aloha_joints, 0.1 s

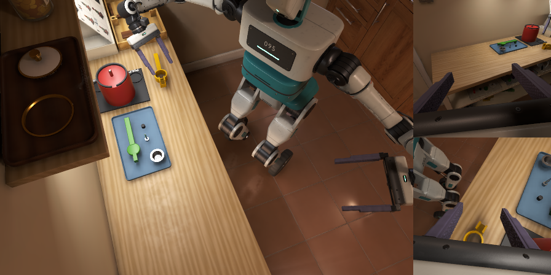R joints 5 76 9 99 -64 98 -67, 367 -373 928, 0 61 -79, 99 -11 -8, 83. L joints -19 61 61 94 124 -92 136, 382 463 1072, 60 -72 -35, -73 -67 12, 128. Torso joints 299. Base. Camera 857 370 1875, -34 -33 -88, -69 72 0
[-0.333, 1.060, 1.073, 1.642, 2.171, -1.612, 2.372, 1.00, 0.087, 1.333, 0.159, 1.722, -1.118, 1.717, -1.174, 0.64, 0.299, 0.000, 0.000, 0.000]

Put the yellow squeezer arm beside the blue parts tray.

[-0.333, 1.060, 1.073, 1.643, 2.171, -1.612, 2.373, 1.00, -0.140, 1.283, 0.369, 1.717, -1.286, 1.759, -1.315, 0.64, 0.299, 0.000, 0.000, 0.000]
